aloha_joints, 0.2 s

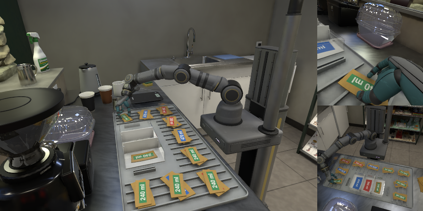R joints 28 64 -8 44 55 75 -57, 599 -160 24, -16 45 -88, 94 33 -1, 22, tips 14 15 104, 14 62 105, 5 37 57. Torso joints 496. Base. Camera 632 835 509, -20 -89 -40, -97 24 -3
[0.491, 1.114, -0.143, 0.760, 0.953, 1.314, -0.992, 0.27, 0.014, 0.015, 0.104, 0.014, 0.062, 0.105, 0.005, 0.037, 0.057, 0.496, 0.000, 0.000, 0.000]

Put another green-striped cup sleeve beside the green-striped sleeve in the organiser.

[0.497, 1.135, -0.142, 0.722, 0.952, 1.341, -0.964, 0.09, 0.013, 0.025, 0.103, 0.014, 0.054, 0.103, 0.005, 0.037, 0.055, 0.496, 0.000, 0.000, 0.000]
